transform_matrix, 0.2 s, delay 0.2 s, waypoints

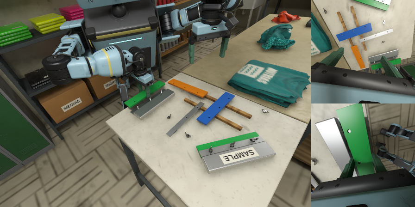R 348 35 53, 0 0 -100, -86 -51 0, 50. L 512 282 280, 1 -1 -100, 0 -100 1, 110. Base. Camera 1019 5 566, -74 9 -67, 21 97 -11
right matrix: 0.512 -0.859 0.001 0.348 -0.859 -0.512 0.003 0.035 -0.002 -0.002 -1.000 0.053; gripper: 0.050
left matrix: 1.000 0.000 0.006 0.512 0.000 -1.000 -0.006 0.282 0.006 0.006 -1.000 0.280; gripper: 0.110
base: 0.000 0.000 0.000

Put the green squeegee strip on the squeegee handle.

right matrix: 0.519 -0.855 0.004 0.360 -0.855 -0.519 0.004 0.043 -0.002 -0.006 -1.000 0.040; gripper: 0.040
left matrix: 1.000 0.000 0.000 0.512 0.000 -1.000 0.000 0.282 0.000 0.000 -1.000 0.280
base: 0.001 0.000 0.000
